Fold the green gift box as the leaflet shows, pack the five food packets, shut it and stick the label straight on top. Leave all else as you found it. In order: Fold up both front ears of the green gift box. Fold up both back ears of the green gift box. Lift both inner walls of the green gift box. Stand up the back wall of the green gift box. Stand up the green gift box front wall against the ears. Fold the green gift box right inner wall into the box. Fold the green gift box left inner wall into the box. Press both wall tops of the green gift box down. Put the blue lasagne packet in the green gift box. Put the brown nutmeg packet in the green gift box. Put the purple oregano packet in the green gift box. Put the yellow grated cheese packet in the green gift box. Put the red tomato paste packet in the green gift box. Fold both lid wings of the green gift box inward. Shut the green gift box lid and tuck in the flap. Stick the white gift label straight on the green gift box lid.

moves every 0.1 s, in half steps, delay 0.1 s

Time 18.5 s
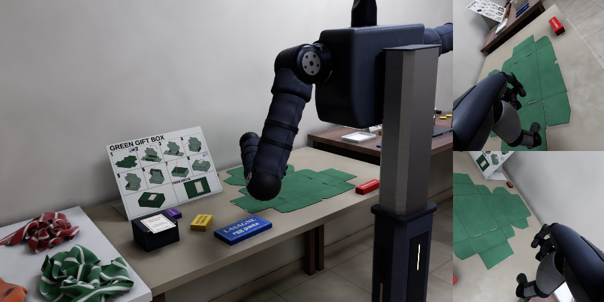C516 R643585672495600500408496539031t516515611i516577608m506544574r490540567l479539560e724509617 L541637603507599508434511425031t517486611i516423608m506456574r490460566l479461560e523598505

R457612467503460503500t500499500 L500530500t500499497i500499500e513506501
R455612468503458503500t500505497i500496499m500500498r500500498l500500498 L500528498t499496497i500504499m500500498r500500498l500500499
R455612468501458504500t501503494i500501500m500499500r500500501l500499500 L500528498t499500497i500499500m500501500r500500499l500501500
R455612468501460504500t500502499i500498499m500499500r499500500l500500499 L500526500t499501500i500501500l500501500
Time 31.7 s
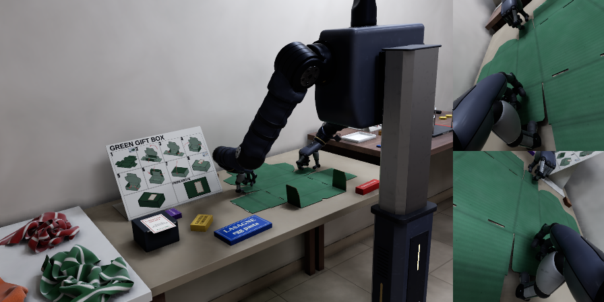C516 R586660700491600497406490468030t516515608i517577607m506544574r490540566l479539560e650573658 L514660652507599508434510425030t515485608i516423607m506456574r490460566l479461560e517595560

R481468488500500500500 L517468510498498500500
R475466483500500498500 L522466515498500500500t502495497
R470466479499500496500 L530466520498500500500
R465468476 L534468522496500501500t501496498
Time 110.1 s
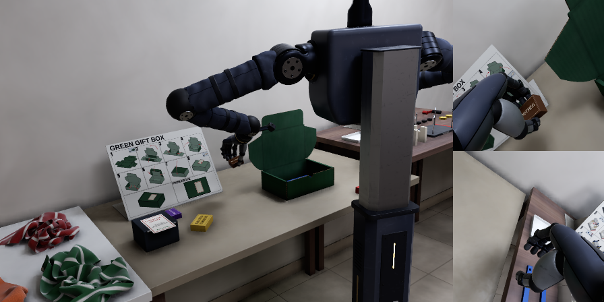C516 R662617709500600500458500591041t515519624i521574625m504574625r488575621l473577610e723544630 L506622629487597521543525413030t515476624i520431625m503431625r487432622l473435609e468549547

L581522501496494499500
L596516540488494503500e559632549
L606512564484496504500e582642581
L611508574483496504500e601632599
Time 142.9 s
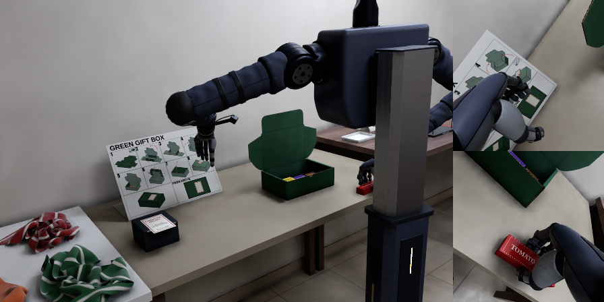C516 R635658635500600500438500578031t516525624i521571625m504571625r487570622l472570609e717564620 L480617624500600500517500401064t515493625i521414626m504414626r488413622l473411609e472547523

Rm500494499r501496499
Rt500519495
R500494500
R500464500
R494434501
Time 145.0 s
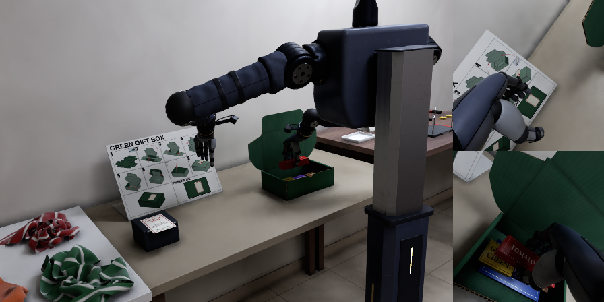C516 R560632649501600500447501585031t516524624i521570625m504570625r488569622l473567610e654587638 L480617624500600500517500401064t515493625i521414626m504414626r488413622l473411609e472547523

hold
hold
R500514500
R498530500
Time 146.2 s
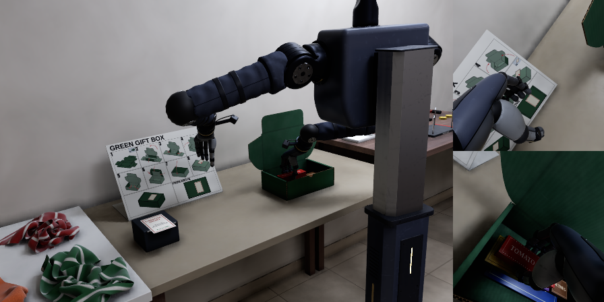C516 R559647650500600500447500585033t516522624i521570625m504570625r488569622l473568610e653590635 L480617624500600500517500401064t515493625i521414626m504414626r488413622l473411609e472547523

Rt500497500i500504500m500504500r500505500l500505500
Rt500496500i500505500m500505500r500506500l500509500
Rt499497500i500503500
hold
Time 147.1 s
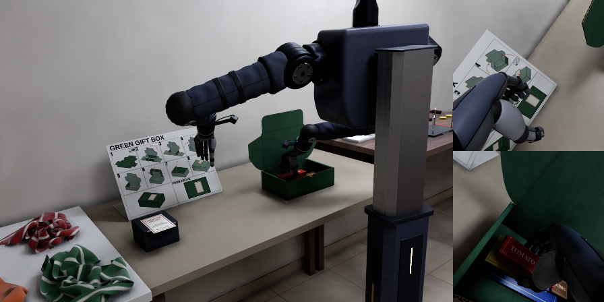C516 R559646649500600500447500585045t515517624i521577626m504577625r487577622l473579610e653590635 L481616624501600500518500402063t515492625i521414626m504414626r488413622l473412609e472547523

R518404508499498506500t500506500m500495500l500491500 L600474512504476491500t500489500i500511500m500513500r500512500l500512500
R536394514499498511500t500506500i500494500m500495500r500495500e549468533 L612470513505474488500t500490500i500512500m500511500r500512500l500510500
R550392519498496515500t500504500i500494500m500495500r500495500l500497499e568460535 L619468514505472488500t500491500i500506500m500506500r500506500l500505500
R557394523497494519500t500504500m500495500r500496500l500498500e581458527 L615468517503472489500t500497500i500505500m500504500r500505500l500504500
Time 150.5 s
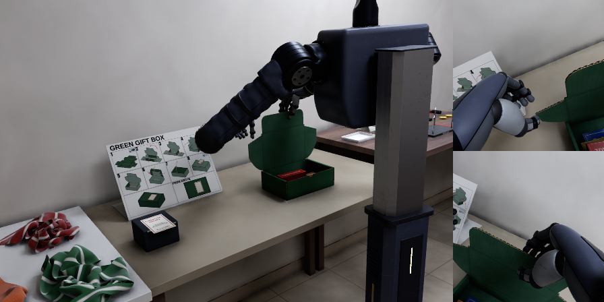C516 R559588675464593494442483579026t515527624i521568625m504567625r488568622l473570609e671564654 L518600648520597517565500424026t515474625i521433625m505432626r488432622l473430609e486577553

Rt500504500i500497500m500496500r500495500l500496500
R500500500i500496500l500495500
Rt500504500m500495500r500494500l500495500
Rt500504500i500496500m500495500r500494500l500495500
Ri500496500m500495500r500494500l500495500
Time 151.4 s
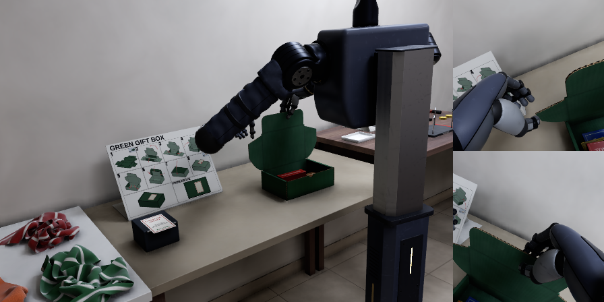C516 R559588675464593494442483579008t516535624i521559625m504557625r487555622l472558610e671564654 L518600648520597517565500424026t515474625i521433625m505432626r488432622l473430609e486577553

Rt500504500i500496500m500495500
Rt500505500i500495500
Rt500500499i500495500m500500499
Rt501508497i500497498m500497498r500496500l500497500
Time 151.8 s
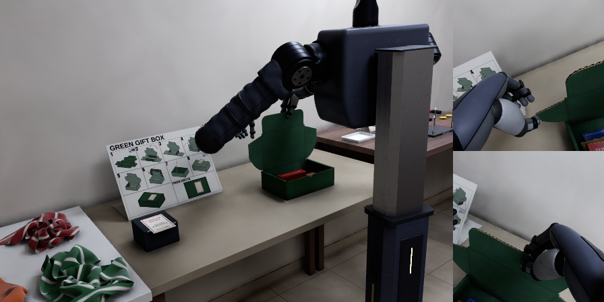C516 R559588675464593494442483579000t515538625i521555626m504552626r487551622l472553610e671564654 L518600648520597517565500424026t515474625i521433625m505432626r488432622l473430609e486577553

Rt502522491i499491495m501493497
Rt504534484i498485493m501491496
Rt505535482i498483492m501490495r501494497
R502500500502500501500m501489494l501498499
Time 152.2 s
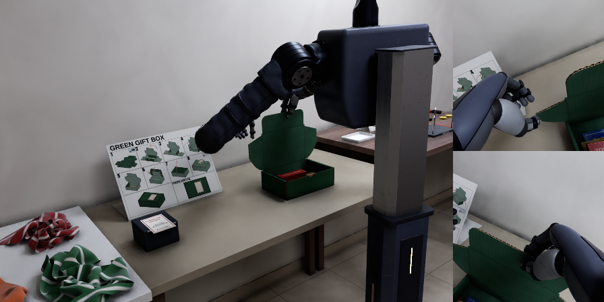C516 R559588675464593494442483579000t515541624i520554625m504552625r487550623l472550610e671564654 L518600648520597517565500424026t515474625i521433625m505432626r488432622l473430609e486577553

R504500493513500509500t504533482i498482491
R509500485525500517500i493484492e528522479
R512500481530500520500e536530471
R511502479531500519500e534540463
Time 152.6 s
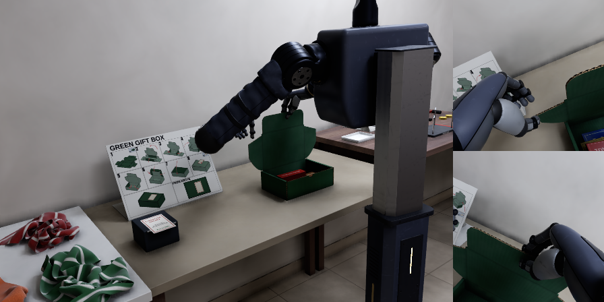C516 R560589674459591503443472577000t518540624i526553625m506551625r487549622l473550609e674567652 L518600648520597516564500424026t515474625i521433625m505432626r488432622l473430609e486577553

R513502476532500521500t500534481i492482491l501499500e533544457
R515504476532500521500
R517506475532500521500t500533482r502494497l502498499
R517508475532500521500
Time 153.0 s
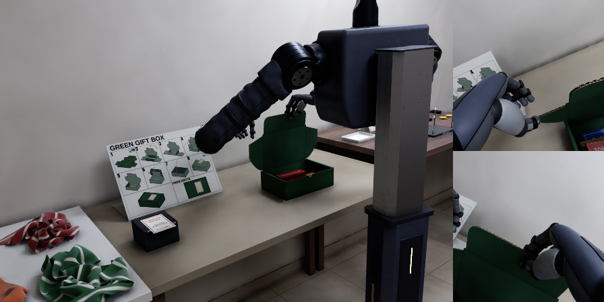C516 R563589670444579525450443565000t517542623i519555625m506551625r487548622l473549609e684578639 L518600648520597517565500424026t515474625i521433625m505432626r488432622l473430609e486577553

R515512478531502519500
R512514481530502521500
R510518483530502521500e511556411
R510522483532502521500t500531483i501479490e503556403
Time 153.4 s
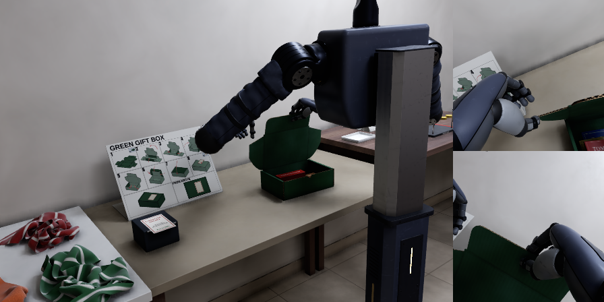C516 R565590666435564540458425552000t517542623i518555625m506551625r488547621l474549609e687587627 L518600648520597517565500424026t515474625i521433625m505432626r488432622l473430609e486577553

R509524487527502518500t499531483l499500500e492554399
R506526492522502515500e487542415
R505530495522502513500e490524449
R503536495524502515500e497504497
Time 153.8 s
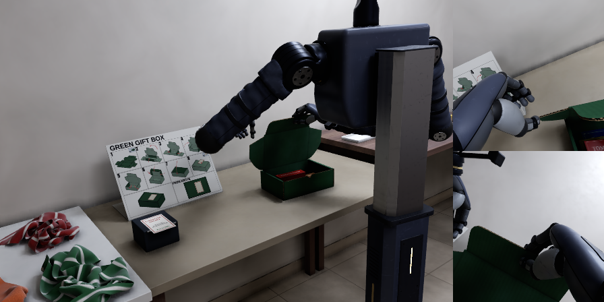C516 R568592663428545552469411535000t519543623i522556626m506551625r488547622l473549609e687596609 L518600648520597517565500424026t515474625i521433625m505432626r488432622l473430609e486577553

R505540497527500518500t497521490i498484493m499491496r501496498l501499500e499490529
R509544502527498518500t499506498i499495499m499497499r500498499e495488538
R512548505522500515500t500499500i500501500m500500499r500500499l500501500
R511548503515500511500t500498500i500503500m501501499r500501499l500501499
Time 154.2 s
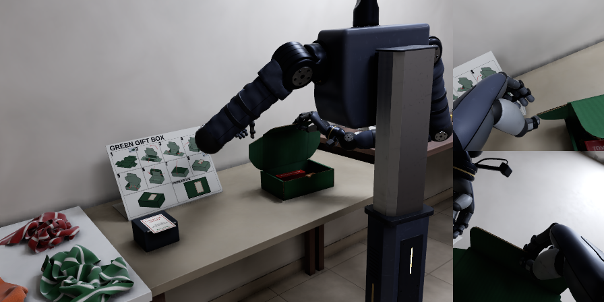C516 R569597661423524559481403515000t518542623i523556626m506553626r488550622l473550609e687595611 L518600648520597517565500424026t515474625i521433625m505432626r488432622l473430609e486577553

R508548500508500506500t500501499i500501499m500498499r501497499
R505548503t500500499i500501500m500499500r501497499l500501500
R502548508t499494500i500506500m500506499r501507500l499509501
R499546513t498485500i499513500m500513499r501514497l499519501
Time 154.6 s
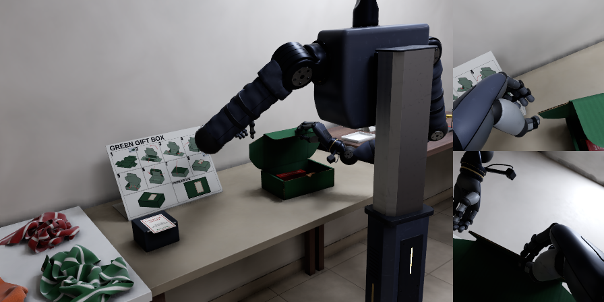C516 R570606660422515561486401506004t518538624i522557625m506556627r487555624l473551609e684596613 L518600648520597517565500424026t515474625i521433625m505432626r488432622l473430609e486577553

R494542516t497484500i499510500m499513499r500514496l499514500
R491536521t498491500m498510497r501509496l501507499
R490530519t499499500m498504497r500504498l500505499
R493520514i499500500m497499498r500500499l500504500
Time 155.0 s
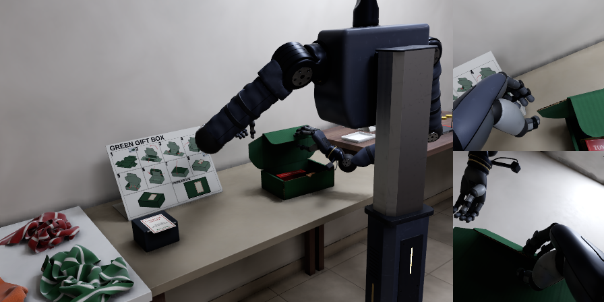C516 R570614662422515561486401507035t516523624i522570626m506575626r488575621l473568609e680597614 L518600648520597517565500424026t515474625i521433625m505432626r488432622l473430609e486577553

R498504507m497497499r500497500
R507484494495500497500m498494499r500495500
R516464482490502494500i500498499m499493499r500495500
R520448474486502493500m500493500
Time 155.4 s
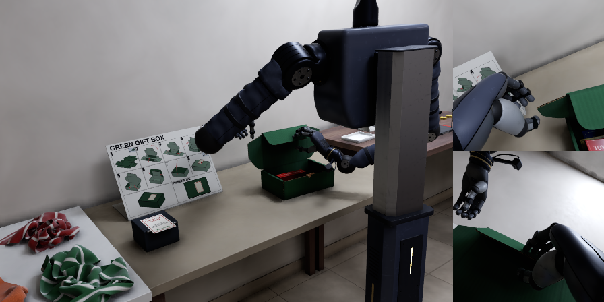C516 R569614663422516560485401508034t515524624i521570626m502575624r488575620l473572609e680597615 L518600648520597517565500424026t515474625i521433625m505432626r488432622l473430609e486577553

R527442475484500492500r500497501e558484469
R546442485478500487500m500496501e574476465
R556450492475500483500m501499501e577468469
R536470495483500490500
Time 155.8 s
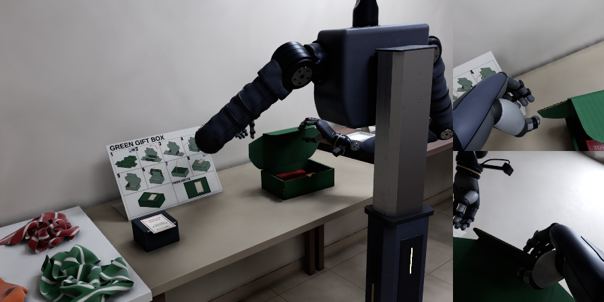C516 R578602657425533557476406523029t515524624i521569625m502568625r488570621l473572609e698591607 L518600648520597517565500424026t515474625i521433625m505432626r488432622l473430609e486577553

R512490497m501501500
Ri500501500
hold
hold
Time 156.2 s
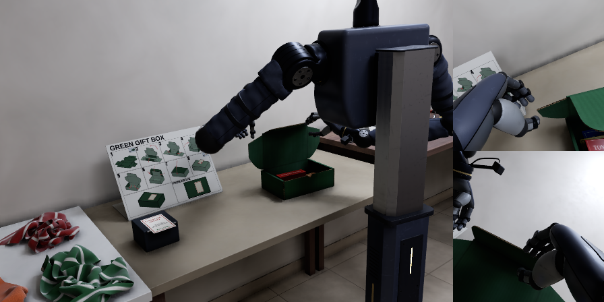C516 R581600657426538555473408528030t515524624i521569625m503569625r488570621l473572609e700590605 L518600648520597517565500424026t515474625i521433625m505432626r488432622l473430609e486577553

R505498503498502500500l500499500
R519494512487506497500t500502500r500498500l500498500
R535490518475510492500t500509499i500497500m501498500
R544484520469514489500t500501500i500501500m501500500e529484474
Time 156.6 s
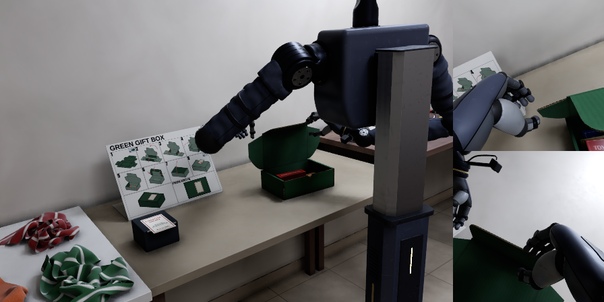C516 R582599658427541555473409533030t515525624i521570625m504569625r488570621l473571609e700590604 L518600648520597517565500424026t515474625i521433625m505432626r488432622l473430609e486577553

R546482522466514488500t501508498i500496499m500497499e535468508
R547484525462514489500t500498500i500501500m500501500e542450543
R549486533457516486500t500504499i500498500m500499500
R547490540454516482500t500508498i500496500m500498500
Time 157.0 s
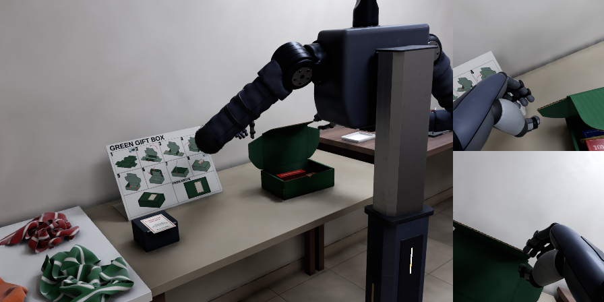C516 R593596663437560549471423557021t516531623i521567624m504567624r488568621l473570609e708583605 L518600648520597517565500424026t515474625i521433625m505432626r488432622l473430609e486577553

R533496550454512478500t501510498i500495499
R517500560455508476500t499493502i500501501m500500501
R497504573456504474500
R481510583456502474500t499490502
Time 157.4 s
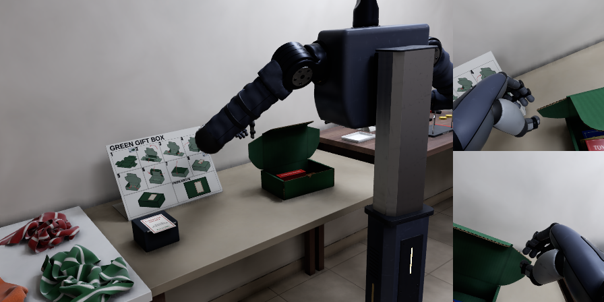C516 R601596673452582530468452581014t516536622i521564624m504566625r488568621l473570609e711569623 L518600648520597517565500424026t515474625i521433625m505432626r488432622l473430609e486577553

R474512585456498474500m500501500
R470512579461496475500
R475508566469498481500
R481504548476498485500
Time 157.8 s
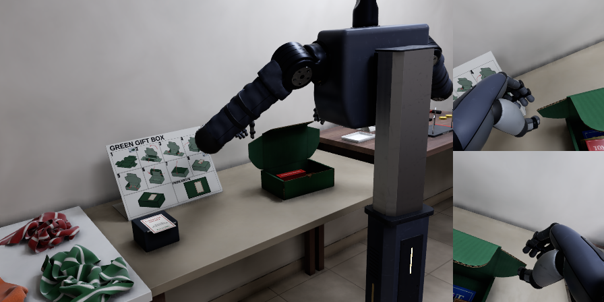C516 R597599690470595501461486591026t515527624i521567626m504567625r488568621l473570609e698564641 L518600648520597517565500424026t515474625i521433625m505432626r488432622l473430609e486577553

R490502525485498491500e467486527
R496500507
hold
R502500500
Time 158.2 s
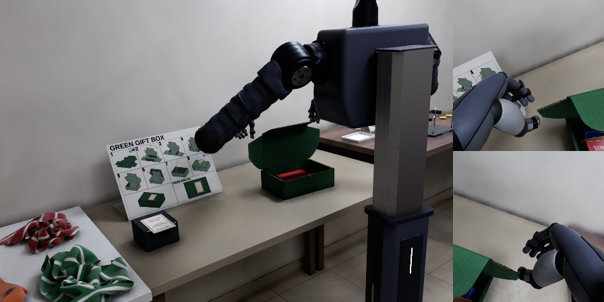C516 R594600697477597489459501591026t515527624i521567626m504568625r488568621l473570609e690562648 L518600648520597517565500424026t515474625i521433625m505432626r488432622l473430609e486577553

R502502500 L500500500500502500500
R508508490500506500500 L501508506500506500500
R515518478500510500500 L503518514500510500500
R513530478502510500500 L508530515500510500500
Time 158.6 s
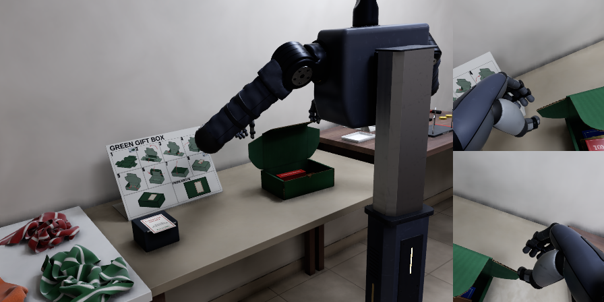C516 R595601696476597490461500592026t515527624i521567626m504568625r488568621l473570609e691562647 L518601649520597516563500422026t515474625i521433625m505432626r488432622l473430609e486577553

R506540484500506500500 L509538512500506500500
R500544492 L506546507500504500500
R497544497500502500500 L503546505
R496530499 L502530501
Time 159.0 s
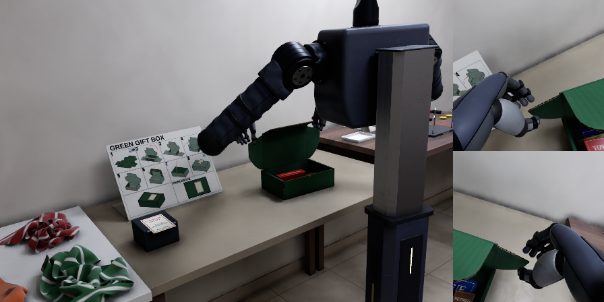C516 R597609692476597491465500594026t515527624i521567626m504568625r488568621l473570609e692566644 L520609651521597515559500419026t515474625i521433625m505432626r488432622l473430609e488579553

hold
hold
Rt500503500i500496500m500497500r500498500l500497500 Lt500496500i500503500m499504500r500504500l500503500
Rt500505500i500494500m500495500r500496500l500495500 Lt500494500i500505500m499506500r500506500l500505500
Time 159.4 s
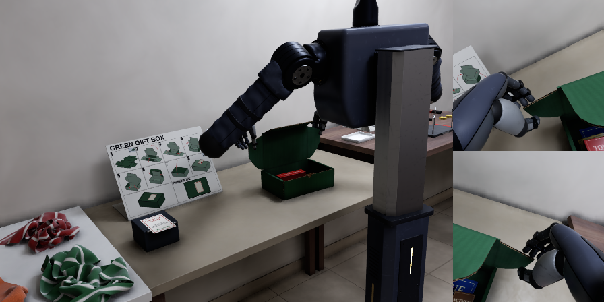C516 R596612692476597491466500594026t515527624i521567626m504568625r488568621l473570609e692567643 L520613652521597515558500419026t515474625i521433625m505432626r488432622l473430609e489580552

Ri500494500m500495500l500495500 L500500500t500494500i500505500m500506500r500506500l500505500
Rt500504500i500494500m500495500r500496500l500495500 Lt500494500i500505500m500506500r500506500l500505500
Rt500504500i500494500m500495500r500496500l500495500 Lt500495500i500505500m500506500r500506500l500505500
Rt500504500i500494500m500495500r500496500l500495500 Lt500495500i500505500m500506500r500506499l500505500
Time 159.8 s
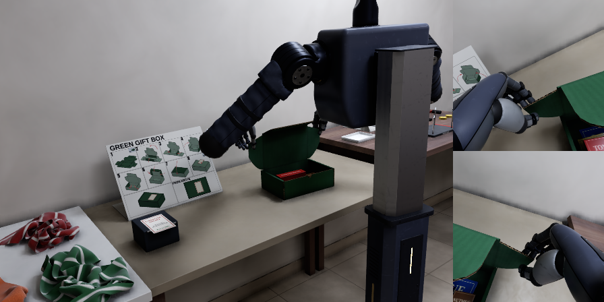C516 R596612692476597491466500594014t515532624i521560626m504562625r488564621l473564609e692567643 L520613652521597515558500419013t515467625i521439625m504440626r488439622l473436609e489580552

Rt500504500i500493500m500495500r500496500l500495500 Lt500494500i500505500m500506500r500506499l500505500
Rt500504500m500495500r500496500l500495500 Lt500494500i500505500m500501499r500505500l500505500
Rt500504500i500496499m500494500r500496500l500495500 Lt500498500i500506500r500504500l500505500
Rt500504500m500495500r500496500l500495500 Lt500493498i499502499m500504499r500505500l500507500
